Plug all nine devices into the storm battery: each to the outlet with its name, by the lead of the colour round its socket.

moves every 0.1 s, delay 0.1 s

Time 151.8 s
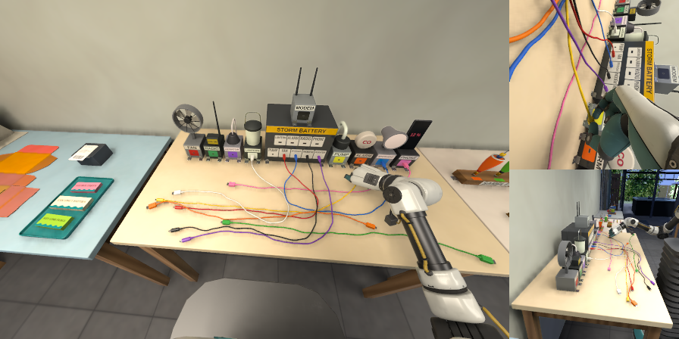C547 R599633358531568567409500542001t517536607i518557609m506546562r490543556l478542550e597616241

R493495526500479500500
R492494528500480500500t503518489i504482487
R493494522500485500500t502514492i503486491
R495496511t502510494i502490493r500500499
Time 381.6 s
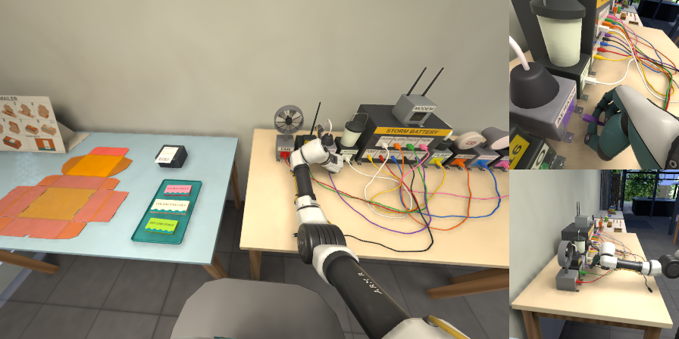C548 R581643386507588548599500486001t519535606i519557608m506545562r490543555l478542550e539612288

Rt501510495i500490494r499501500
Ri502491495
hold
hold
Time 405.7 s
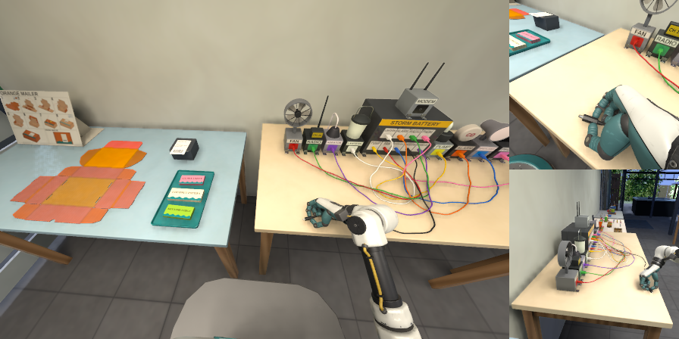C547 R548649322454588491481500598001t518534607i519558608m507543574r490540566l478539559e573632227

Rt502519489i503482488m500500497r500500497l501501497
Rm500500497r500500497l501501497
Rt502517490i503483489m500500497
Rt501513493i502487492m500500497r500500497l500500498
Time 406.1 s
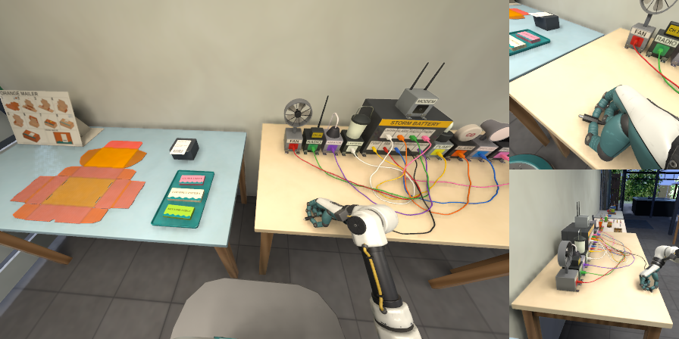C547 R548649322454588491481500598000t518535606i519557607m507544570r490540562l479540555e573632227

Rt501508496i501491495m500500497l500500498
R499490502m500500497r500501497l500500498
R501475504m500500497l500501498
R505465515500501500500m500500497
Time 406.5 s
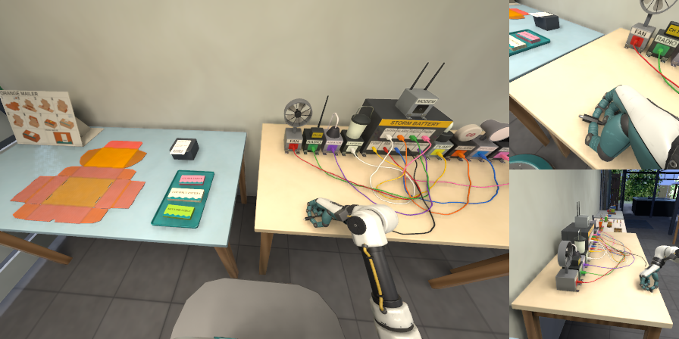C547 R548648322454588491481500598000t518535606i518557607m507544566r491540559l479540553e573632227

R512467531500503500500t501509495r499501499
R515476543500508500500i502490495m500501498r499501499l500501499
R516483546500514500500t501510495
R515487541500519500500t501511494i502489494r500501499
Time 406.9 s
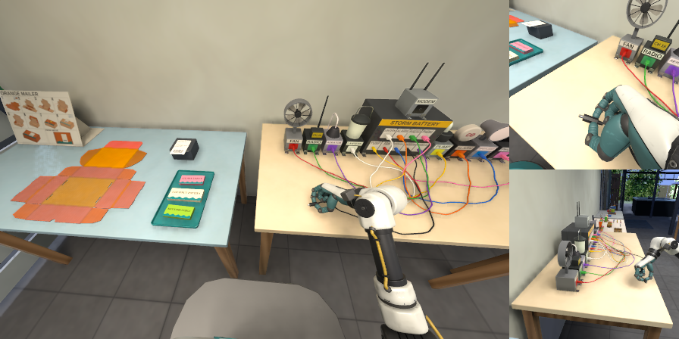C547 R552637332454588493485500599000t518535606i519557607m507544563r490541557l479541551e577630240

R514489535500521500500t502513493i503487492r500502499
R513488529500521499500t502515492i503485491
R513487525501521499500t502517490i504484489
R514485522501522499500t502519489i504482488
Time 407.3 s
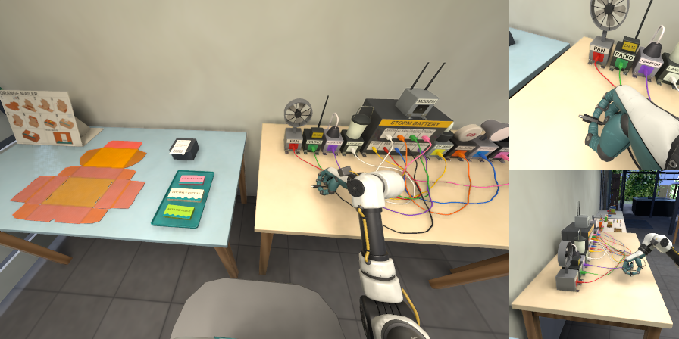C548 R558633347453588504510500599001t518535606i519557608m507545563r490543556l478541551e570630251

R515484518500522500500t502519488
R515482515500521500500
R516481512500521499500
R516480510500521499500
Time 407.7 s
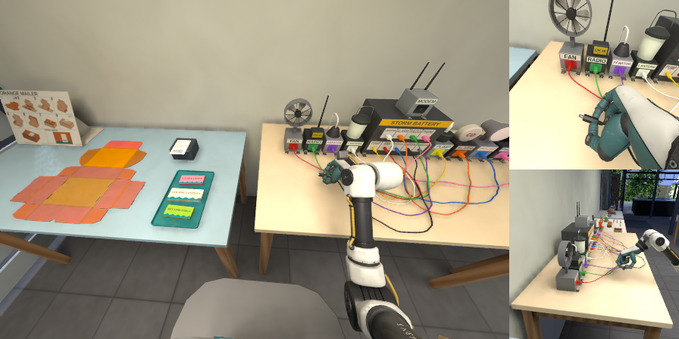C548 R565627355456588518538500592000t517535606i519557608m507545563r490543556l478541551e563630258

R515479508500521499500
R515479507500521500500
R515479507500521500500
R515479507501521500500
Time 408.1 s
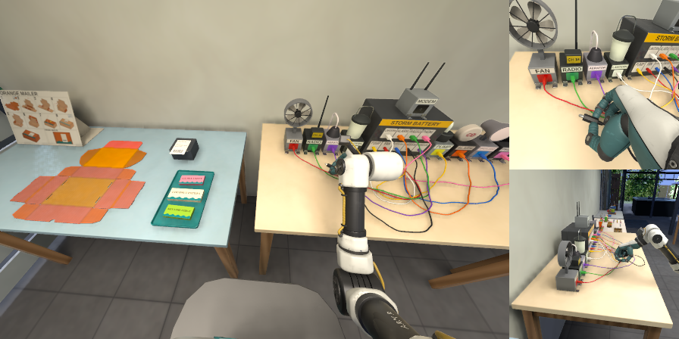C548 R571620359463588529562500578000t517535606i519557608m507545563r490543556l478541551e558628265

R515479507500521499500
R515479507500521499500
R516478507500522499500
R516478508500522500500
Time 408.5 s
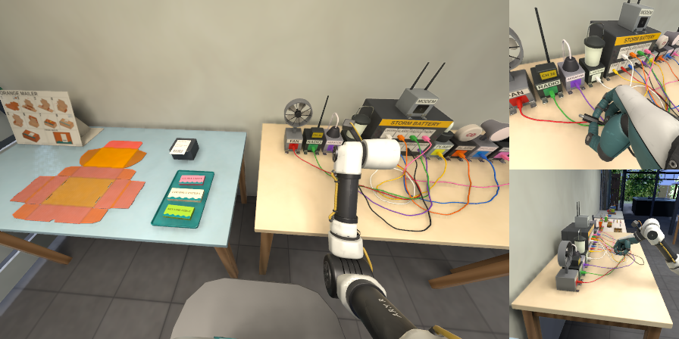C548 R578612363473588538581500558000t517535606i519557608m507545563r490543556l478541551e553624273

R517477508500522500500
R517476509500521500500
R518476508500521499500
R519473509500521499500
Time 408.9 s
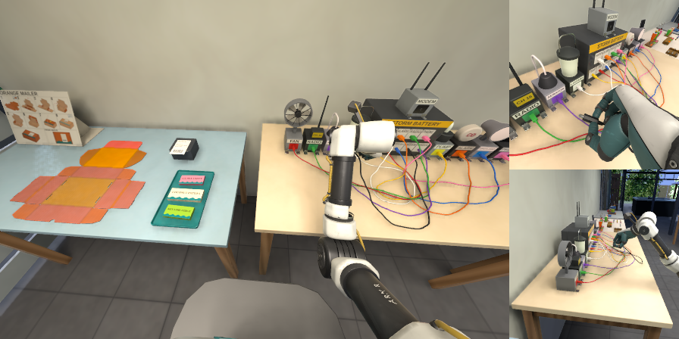C548 R586605366484588544595500532000t517535606i519557608m507545563r490543556l478541551e551618282

R521472510500521499500
R522470512500520500500
R524469512500519500500
R520474509500514500500
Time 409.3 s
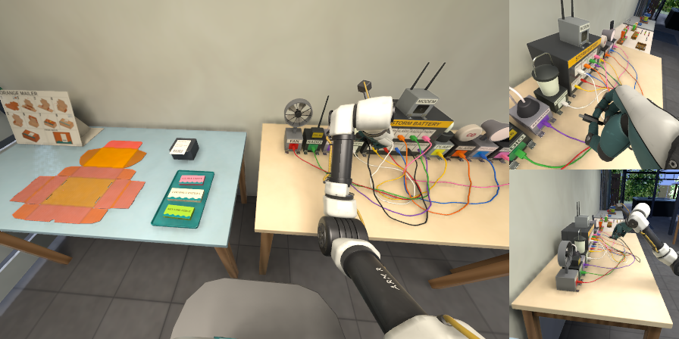C548 R594595370498588547600500505000t517535606i519557608m507545563r490543556l478541551e551608292

R511484504
hold
hold
R498499499
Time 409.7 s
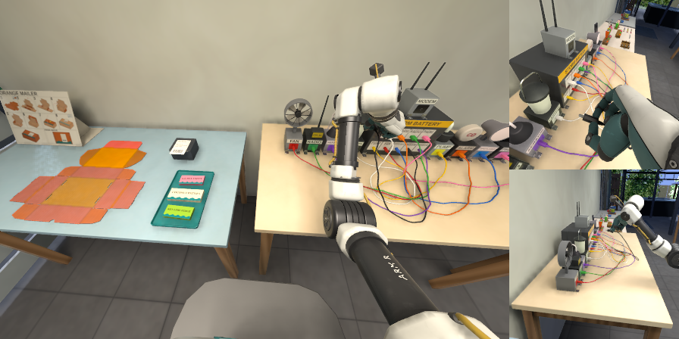C548 R600588373503588547600500492000t517535606i519557608m507545563r490543556l478541551e554600297

B500499500
R499499500500501500500 B502494500
B506483500
B510471500
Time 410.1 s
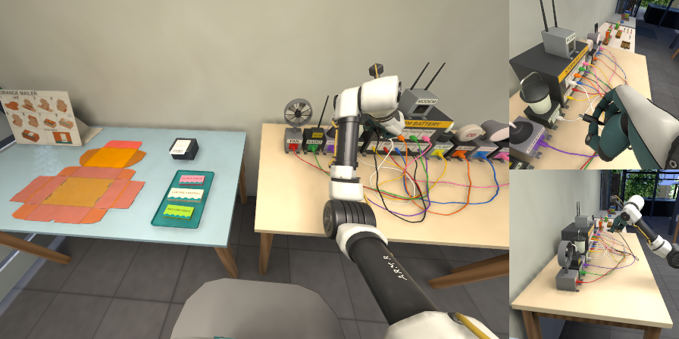C548 R600588373504588547600500492000t517535606i519557608m507545563r490543556l478541551e555600297

B513459500
B516449500
B518441499
R500498498 B520436499
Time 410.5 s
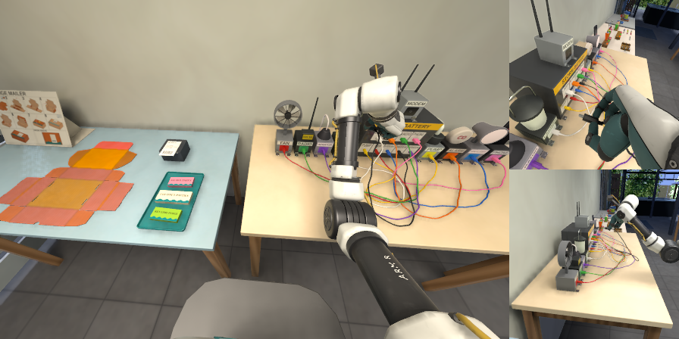C548 R601588373504588547600500492000t517535606i519557608m507545563r490543556l478541551e555600297

B521435499
B521436500
B519439500
B517444500
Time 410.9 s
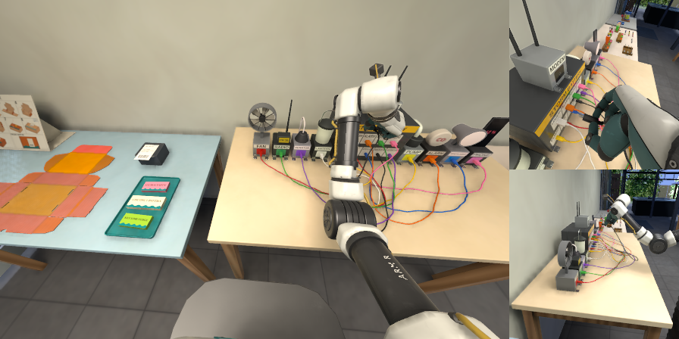C548 R600589373504588547600500492000t517535606i519557608m507545563r490543556l478541551e553600297

B515451500
B513461500
B509473500
B505485499
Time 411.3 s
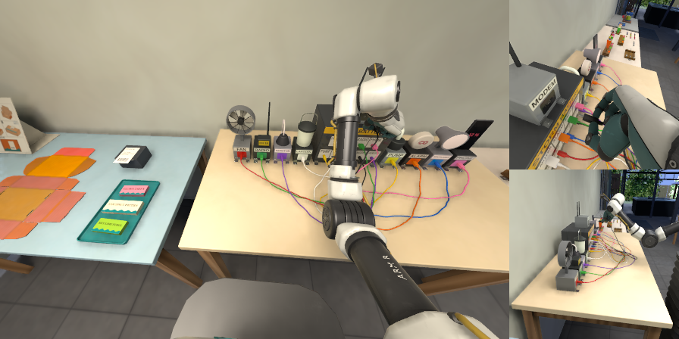C548 R599589373503588547600501492000t517535606i519557608m507545563r490543556l478541551e551600297

hold
hold
hold
hold
